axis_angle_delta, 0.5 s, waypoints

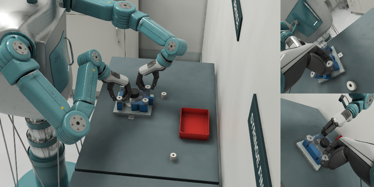R 368 -42 72, 0 0 -100, 97 25 0, 20, tips 15 28 124, 24 63 126, 6 63 125. L 472 45 71, 0 0 -100, 98 18 0, 19, tips 15 -29 125, 24 -63 126, 7 -63 126. Base. Camera 600 -1296 1062, -9 79 -61, 99 12 0

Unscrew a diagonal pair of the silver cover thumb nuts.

right position: 0.0 0.0 -0.1; rotation: -0.01 0.00 1.00 54.1; gripper: 0.2; thumb: 0.1 1.9 -0.5; index: -0.2 -0.9 -0.3; middle: -0.1 -0.7 -0.3
left position: 0.0 0.0 -0.1; rotation: 0.00 -0.01 1.00 53.8; gripper: 0.2; thumb: 0.2 -1.8 -0.6; index: -0.2 0.9 -0.4; middle: -0.1 0.9 -0.4
base: 0.0 0.0 0.0
